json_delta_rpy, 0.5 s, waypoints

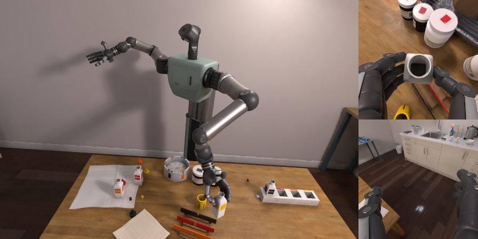R 437 -558 608, 92 -22 -34, -22 -98 3, 126, tips 0 -75 145, 23 74 147, 0 74 147, -23 74 147. L 560 571 226, 19 61 -77, 95 -30 0, 40, tips 0 29 144, 23 -28 146, 0 -28 147, -23 -28 147. Base. Camera 1212 829 1007, -69 -54 -49, -64 77 5

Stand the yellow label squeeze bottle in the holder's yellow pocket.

{"right": {"position": {"x": -0.2, "y": 0.6, "z": 0.3}}, "left": {"position": {"x": -127.1, "y": 145.3, "z": 0.4}, "rotation": {"roll": -0.3, "pitch": 0.8, "yaw": 16.7}, "grip": 0.20, "thumb": {"thumb_x": 0.0, "thumb_y": -15.5, "thumb_z": -4.4}, "index": {"index_x": 0.0, "index_y": 8.4, "index_z": -1.8}, "middle": {"middle_x": 0.0, "middle_y": 9.3, "middle_z": -1.9}, "ring": {"ring_x": 0.0, "ring_y": 9.3, "ring_z": -1.9}}, "base": {"forward": -0.1, "left": 0.0, "turn_left": 0.0}}
